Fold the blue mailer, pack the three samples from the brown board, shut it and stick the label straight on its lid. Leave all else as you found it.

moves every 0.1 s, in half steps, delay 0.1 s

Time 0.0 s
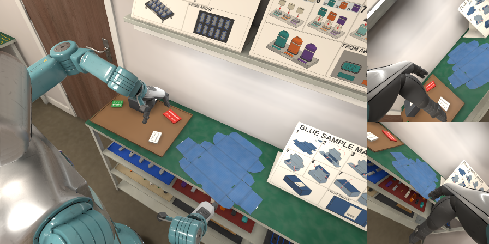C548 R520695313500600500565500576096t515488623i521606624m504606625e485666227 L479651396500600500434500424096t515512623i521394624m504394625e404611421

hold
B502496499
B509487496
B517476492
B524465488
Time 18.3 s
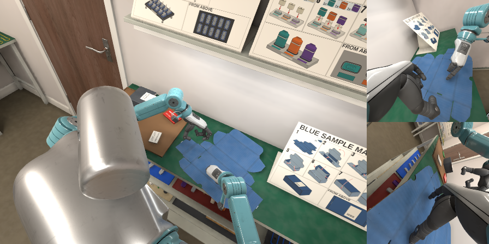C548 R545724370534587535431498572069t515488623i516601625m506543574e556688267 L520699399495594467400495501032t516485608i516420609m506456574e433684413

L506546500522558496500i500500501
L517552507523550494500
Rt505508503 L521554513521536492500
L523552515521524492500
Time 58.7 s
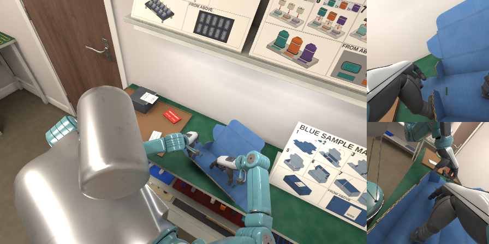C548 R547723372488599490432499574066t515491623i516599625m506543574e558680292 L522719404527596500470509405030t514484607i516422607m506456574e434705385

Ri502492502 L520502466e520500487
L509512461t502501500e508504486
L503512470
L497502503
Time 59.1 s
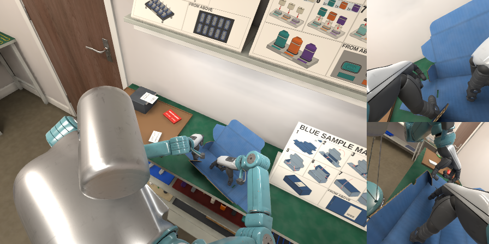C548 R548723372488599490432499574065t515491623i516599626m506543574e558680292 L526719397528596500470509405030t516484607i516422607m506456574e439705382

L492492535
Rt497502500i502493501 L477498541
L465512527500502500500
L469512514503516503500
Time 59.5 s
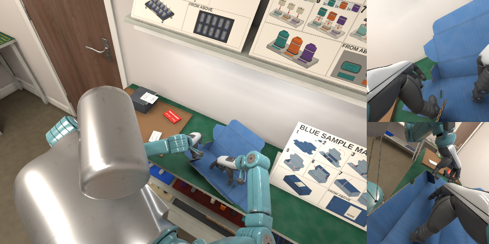C548 R548723372488599490432499574065t516491623i516599626m506543574e558680292 L524718402528596500470509405031t517485607i516422607m506456574e436704384

L482502511507534504500t499500500
Ri502492502 L488498513510552507500e448480556
Ri502491502 L486500513512564508500
L483504509512570510500
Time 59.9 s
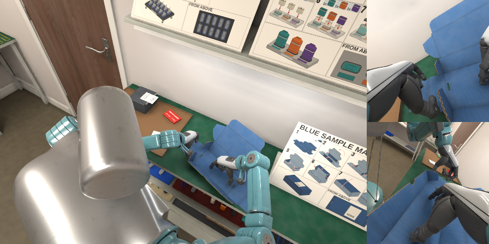C548 R548723372488599490432499573066t516491623i516599625m506543574e558680292 L518719405524597499444513418031t516485607i516422607m506456574e423702395

L481506507510572509500
L479510506510572507500
Ri501491502 L477518501512570508500
L475522499512570510500
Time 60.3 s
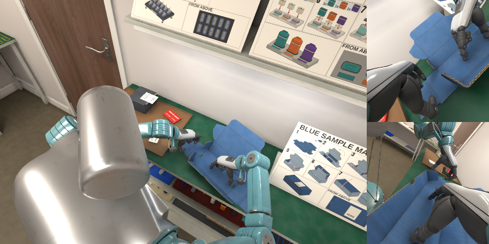C548 R548723372488599490432499573066t516490623i516599625m506543574e558680292 L514720406517599497413513453031t516485607i516422607m506456574e414695405

L476524497510568509500
L482520499507554506500
L490516499505536504500
L496510499501518502500
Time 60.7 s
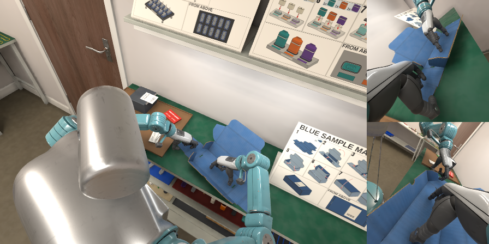C548 R547723372488599490432499573066t515490623i515598626m506543574e558680292 L508725405510599499401510498031t516485607i516422607m506456574e408686413

L500504500499506502500
L502502501
L502502501500500500500
hold
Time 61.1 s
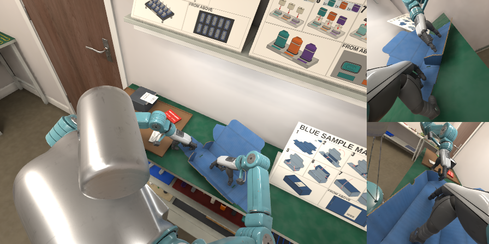C548 R547723372488599490432499573066t515490623i515598626m506543574e558680292 L508726405509600499401509506031t516485607i516422607m506456574e408685414

hold
hold
hold
Ri502491502
hold
hold
hold
hold
Ri502492501
hold
hold
Ri502492502
Ri502491502
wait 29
Ri501491502
hold
hold
hold
hold
hold
hold
hold
hold
hold
hold
hold
hold
hold
hold
Ri502491502
hold
hold
hold
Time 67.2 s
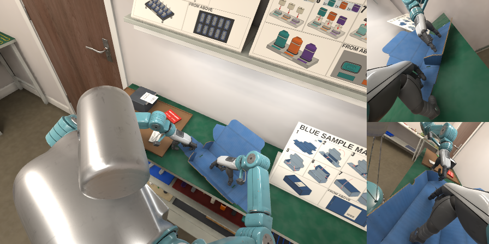C548 R547723372488599490432499573066t516490623i515598626m506543574e558680292 L508726405509600499401509506031t516485607i516422607m506456574e408685414

Ri502492501
hold
hold
Ri502492502
Ri502491502
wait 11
L505510504
L510518507
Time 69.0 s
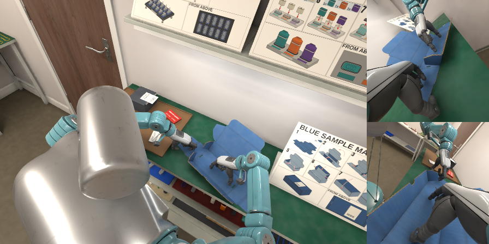C548 R547723372488599490432499573066t516490623i516599625m506543574e558680292 L508726405509600499401509506031t516485607i516422607m506456574e408685414

L512514510
L511506512
L513506512
L513506512502500499500
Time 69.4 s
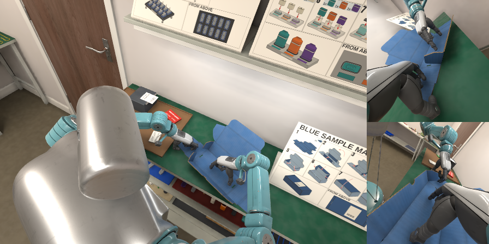C548 R547723372488599490432499573066t515490623i516599625m506543574e558680292 L510727406509600499401509506030t516485607i516422607m506456574e410685414

L508498509509500490500
L505490506519500478500t498499500
L503478503529500467500
L504466499537500459500t497498499
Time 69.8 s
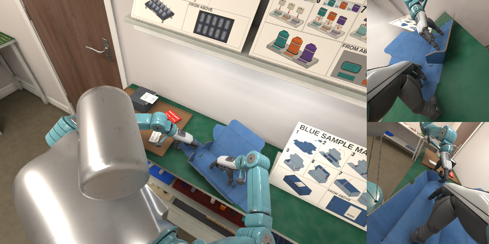C548 R547723372488599490432499574066t515490623i515599625m506543574e558680292 L511726408516599506401516507032t518486608i516422607m506456574e408686413

L506454493538500457500t496497499
L510446488534502464500
L521444479523510480500t496497498
L532446470516518496500t496497498
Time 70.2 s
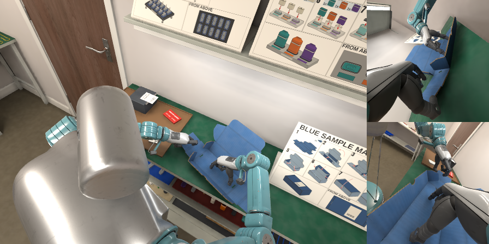C548 R548723372488599490432499574066t516490623i515598625m506543574e558680292 L512717407542586529409540514031t517485608i516422607m506456574e399691406

L543450460509520505500
L551456453507518506500
L555466447507514504500
L553478447505510504500
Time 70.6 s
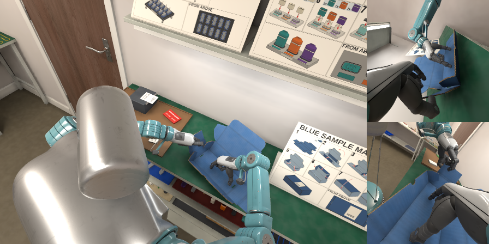C548 R548723372488599490432499574066t515490623i515598625m506543574e558680292 L519707398546584530412538528029t515483607i516422607m506456574e409690410

L541488454
L525498472t501500500
L490506514498498499500t502501500
L456512552497494497500
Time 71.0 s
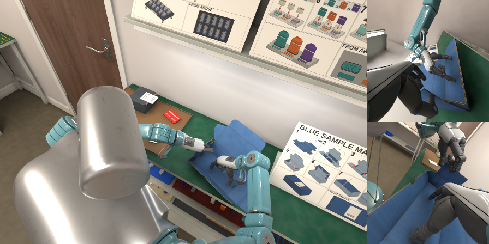C548 R548723372488599490432499574066t516490623i515598625m506543574e558680292 L528704389545584531413536533028t513482606i516422607m506456574e421693407

L440526564493488494500t502502500
L441536553490484497500
L443526525478480512500t501501500
L452504500463480527500t500503503i499498503
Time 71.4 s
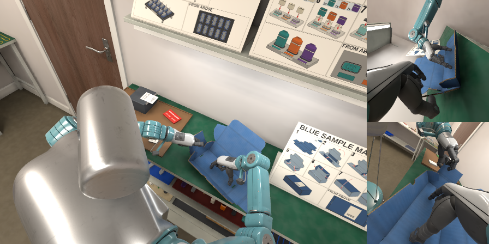C548 R548723372488599490432499574066t516490623i515598625m506543574e558680292 L517708400545584530411539524029t515484607i516422607m506456574e405690409

L477474493459492540500t499508511i499492512
Ri503492502 L501450496464506544500t499511515i499488517
L509458496476510531500t498514514i500487514
Lt500510507i501493506
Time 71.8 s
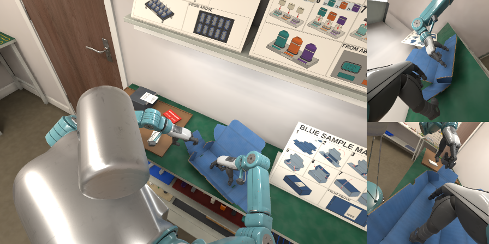C548 R548723372488599490432499574065t516490623i515598625m506543574e558680292 L510705399521597509403520511041t515491617i515413619m506456574e410684415

Lt503506503i500497501
Lt502502501i500499500
Lt500501500
L502500501
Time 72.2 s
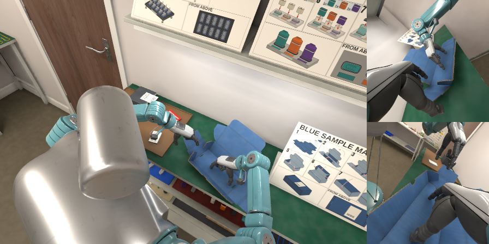C548 R548723372488599490432499574065t516490623i516598626m506543574e558680292 L510702398516599504402515512055t517501625i515406625m506456574e413682417

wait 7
Ri502492502
hold
hold
hold
hold
Rt496503500i502493501
hold
Ri502494501
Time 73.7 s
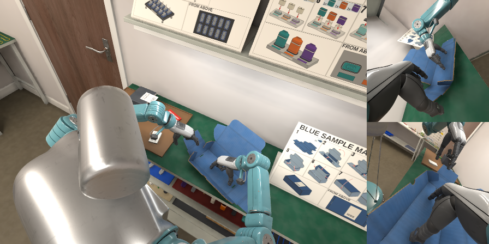C548 R548723372488599490432499574065t516490623i516598626m506543574e558680292 L510702398516599504402515512056t515501624i515405625m506456574e413682417

hold
hold
Ri502493502
hold
Ri502492502
hold
hold
Ri502493501
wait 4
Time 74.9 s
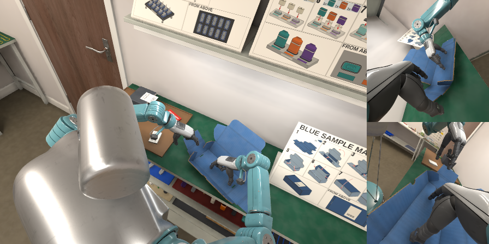C548 R548723372488599490432499574065t516491622i515599625m506543574e558680292 L510702398516599504402515512056t515501624i515405625m506456574e413682417

Ri502492502
Ri502491502
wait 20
Lm500500501
Lt500503500i502497500m499499512
Lt500507500i504493500m498491532
Lt500509499i505491499m498463547
Lt500508499i505493499m498441538
Li503496499m500447519
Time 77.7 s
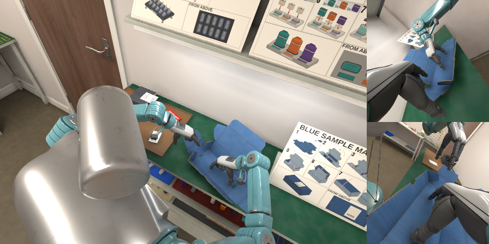C548 R548723372488599490432499574065t516491622i515599625m506543574e558680292 L510702398516599504402515512070t515508624i518398625m505448606e413682417

Lm501473502
Lm500489499
hold
hold
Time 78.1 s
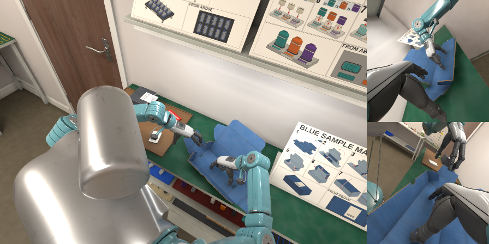C548 R548723372488599490432499574065t516491622i515599625m506543574e558680292 L510702398516599504402515512096t515512623i521394624m504397625e413682417

R498516493
R498506493t497511503i501489502
R500480492t499514502i500489501
R505452491498502501500t501516496i499489494 L504496499499504502500t500493501i500503501m500503500
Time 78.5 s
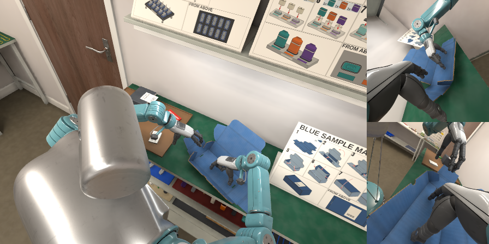C548 R547723371488599489432500573059t513495624i516594626m506543574e558680292 L510702398516599504402515512096t515512623i521394624m504394625e413682417

R511424491500520500500t502511491i499494491 L528480498501520504500t500491501i500508501m500509500
R515414486500544500500t502510485i500494485 L554462493502540509500t500492501i500511501m500511500
R520424481500566500500t502511491i501493494 L580454482500558513500t500495500i500506500m500505500
R526440474499582502500t501514498i502485495m500500497 L594460471502568515500i500499500
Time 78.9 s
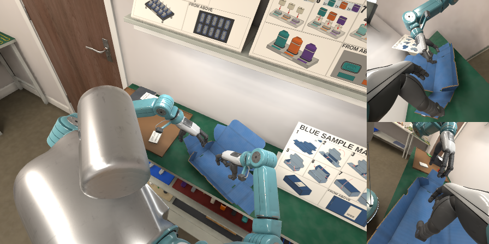C548 R550707369486599492450500586035t516512613i515582615m506543574e562676286 L518697397512599502406510532085t515503624i521404625m504403625e422679419

R533456466499590502500t500502495i500499495m501500500 L593492459502570515500t500492501i500503501m500502500
R539468459499592502500t500502497i500498499m501500500 L584534450500566515500t500499500i500502500m500502500
R542482456499592502500t500508494i500494498m500500498 L558574459500546508500
R545492455500590500500t499496501i499503500m500500501 L531598478501522502500
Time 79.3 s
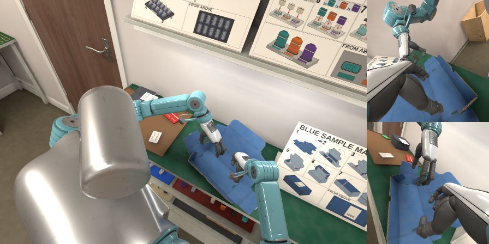C548 R557698361484599502513500599026t516519609i516576612m507543573e565675270 L536698388501600499431501573078t515499625i521406626m504405625e451670415

R539496459502582501500t500502500i501496496m500500499 L510596493t500502500
R533500466502566501500t500492499i500507496m500500502 L502580499
R520502481500540500500i500504497 L500564500
R506502493 L500552500
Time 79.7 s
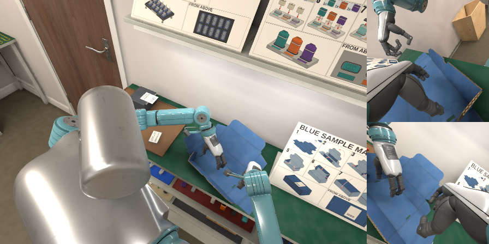C548 R565698353487599511562499578025t516519608i516575608m507543573e564676261 L538717386500600500435500576081t515501624i521406625m504405625e455676408

L499538502
R500500500 L499528502500500500500
L500522500
L498526501
